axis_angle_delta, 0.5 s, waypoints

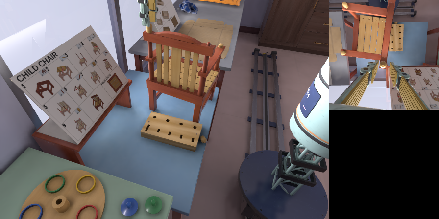R 817 1 514, 0 0 -100, 14 99 0, 40. Base. Camera 479 778 819, 24 -68 -70, -94 -33 0

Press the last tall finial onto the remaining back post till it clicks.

position: -6.9 7.0 -0.7; rotation: 0.10 0.00 0.99 2.2; gripper: 4.4
